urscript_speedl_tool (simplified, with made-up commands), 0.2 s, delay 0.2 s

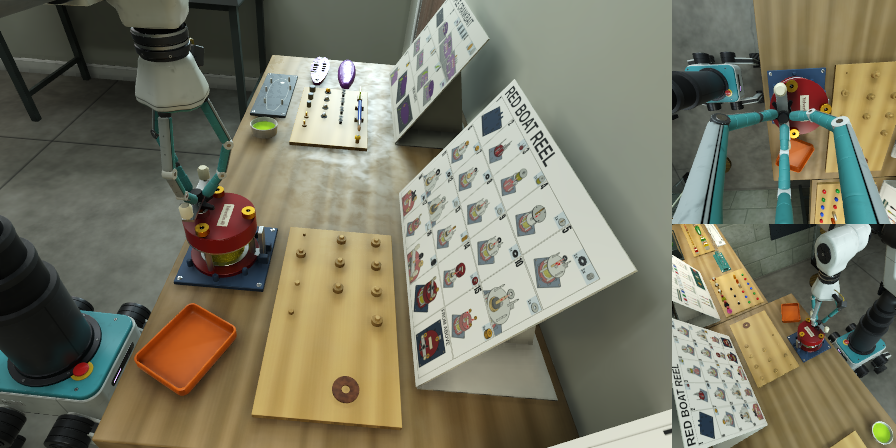R -186 388 479, 0 100 0, 80 0 -59, 18, tips 0 -18 199, 12 10 200, -12 8 199. Base. Camera 530, 4 68 73, 100 -6 0

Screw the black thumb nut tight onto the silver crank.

speedl(in_tool([0.001, 0.000, -0.001, 0.02, 0.02, -2.19]), a=5)
rq_move(221)
set_thumb([0.000, 0.000, 0.000])
set_index([0.010, 0.002, 0.000])
set_middle([0.000, 0.000, 0.000])
set_base([0.000, 0.000, 0.00])
